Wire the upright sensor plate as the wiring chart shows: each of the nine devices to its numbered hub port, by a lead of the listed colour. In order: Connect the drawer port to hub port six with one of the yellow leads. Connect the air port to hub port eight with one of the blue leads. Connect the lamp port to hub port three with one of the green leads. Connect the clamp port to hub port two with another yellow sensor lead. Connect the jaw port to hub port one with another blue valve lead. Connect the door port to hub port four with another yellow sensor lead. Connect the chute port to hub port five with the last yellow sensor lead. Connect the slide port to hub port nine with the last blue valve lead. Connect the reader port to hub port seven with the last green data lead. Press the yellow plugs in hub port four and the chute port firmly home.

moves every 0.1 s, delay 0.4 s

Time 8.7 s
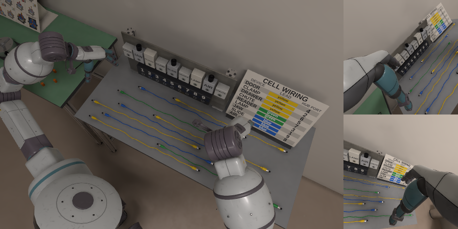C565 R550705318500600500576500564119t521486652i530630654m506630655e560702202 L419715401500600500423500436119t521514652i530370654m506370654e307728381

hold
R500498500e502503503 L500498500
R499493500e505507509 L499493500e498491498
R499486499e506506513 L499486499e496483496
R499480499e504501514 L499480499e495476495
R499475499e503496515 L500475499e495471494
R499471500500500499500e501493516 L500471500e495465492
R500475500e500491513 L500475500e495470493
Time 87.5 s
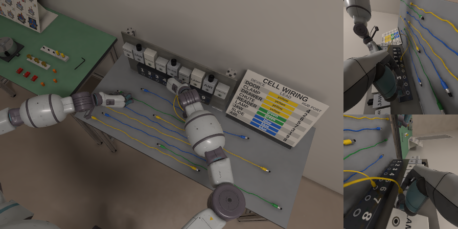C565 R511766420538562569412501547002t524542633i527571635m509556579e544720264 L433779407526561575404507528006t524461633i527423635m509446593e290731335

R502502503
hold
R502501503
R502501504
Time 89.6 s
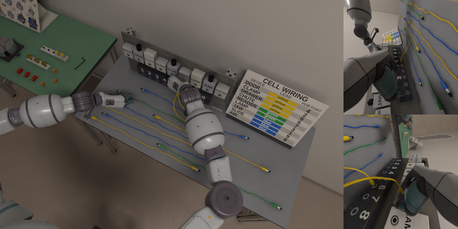C565 R512766422538561569412501547002t524541633i527571635m509556579e542721265 L433779407526561575404507528006t524461633i527423635m509446593e290731335

R495494491t500499500i500501500m500500501 L505505504500495500500
R490488482m500500501e512488486 L509509506500491500500
R484484470t500499500 L510510507500488500500
R481486462500501500500t500497500i499504500m500499503 L510509506500487500500
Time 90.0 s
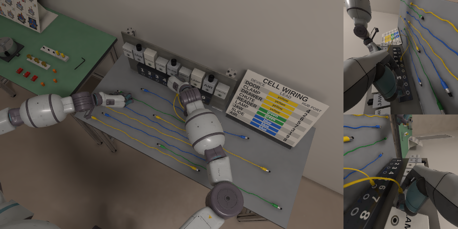C565 R512766422538562569412500548002t524542633i527571635m509556579e542721265 L433779407526561575404507527006t524461633i527423635m509446593e291732335

R478494455500504500500i499505500m500499507 L510509506501486500500
R480500456500506500500t500499500m500500507 L509509507501487500500
R488502472500505500500m500500508 L506506504501491500500
R496501490i500501500m500500507
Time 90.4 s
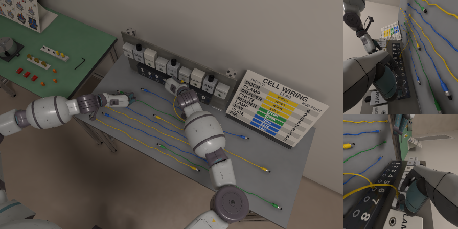C565 R508762415538561569412501548003t524541633i527572635m509556579e547717260 L436783410517562576402507517006t524461633i527423635m509446593e295738336

L500500500
hold
Rt501500500m500500501
hold
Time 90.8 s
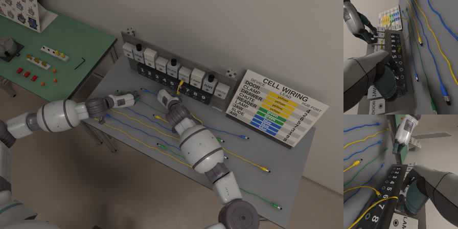C565 R501760398543561567415501553007t524539633i526577635m509555589e553721250 L439786412504562578400507500006t524461633i527423635m509446593e302748337

Rm500500501 L501500500
L501500500
hold
hold
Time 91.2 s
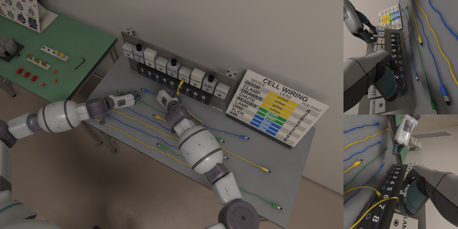C565 R501761398543561567416501553007t524539633i526577635m509555592e553721250 L438786412504561579400507500006t524461633i527423635m509446593e302748337

R509507483501506501500 L503503503500494500500
R520514466501512501500 L507507505500489500500
R532520462501516500500 L510510505500487500500
R539518469501517500500e511520470 L510508506501486500500e525516504
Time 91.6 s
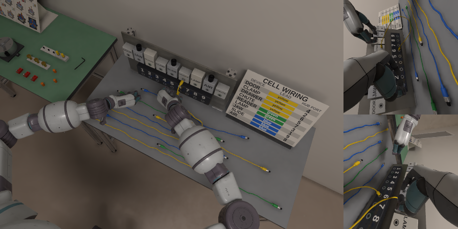C565 R501761398543561567416501553007t524539633i526577635m509555593e553721250 L439786412504561579400507500006t524461633i527423635m509446593e302748337

R542520474501517500500e509517473 L507509508500486501500e526515505
R543519477501518500500e507516476 L506509508500486501500e527516504
R544521478501519500500e505518479 L507509507500486500500e528517503
R545519479501519500500e503516481 L508508507501486500500e529515502
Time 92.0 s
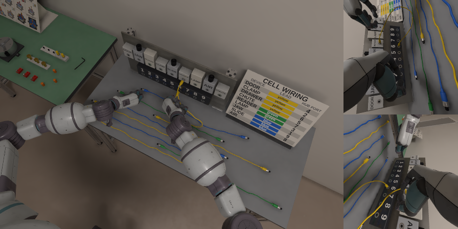C565 R511766386553561559426499567007t524539633i526577635m509555593e557728241 L441788414493562578401507485006t524461633i527423635m509446593e308753338

R545520478501519500500e502515482 L508509507501486500500e529514502
R545518478501519500500e502513484 L508508507501486501500
R545520478501519500500e501512486 L507509507501486501500
R545519479501519499500e500511488 L508508508501486500500
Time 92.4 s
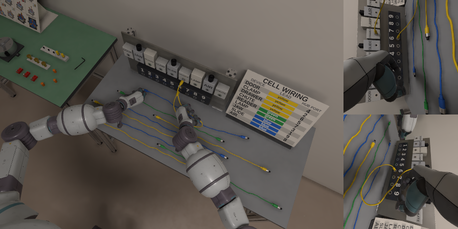C565 R532776374567561542449497586007t524539633i526577635m509555593e561737228 L443793418475562574407507464006t524461633i527423635m509446593e322761340

R545519479501519499500e500510490 L508508509501486500500
R545521478501519500500e500510492 L507508509500487501500
R546521481501519500500e499509494 L507508509500487501500
R546521486500518500500 L508508509501486500500
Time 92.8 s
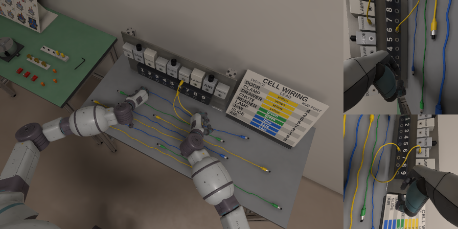C565 R551783364576561524473495596007t524539633i526577635m509555593e561741221 L446796420461562568416507446006t524461633i527423635m509446593e335766341

R546522492500517500500 L508509509501486500500
R547524497501516499500 L508510510500486500500
R545524504501515499500e492509517 L509510511500487500500
R541521508500513500500 L509510512501488501500
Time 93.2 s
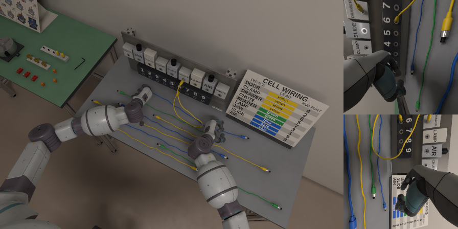C565 R571792355579561504500494600007t524539633i526577635m509555593e561745218 L448799424448562559428507431006t524461633i527423635m509446593e348769341

R533518511500510500500 L508510512501491501500
R526515512501507500500 L508509512501495500500
R519511510 L507509509500498500500
R514507508 L505506507
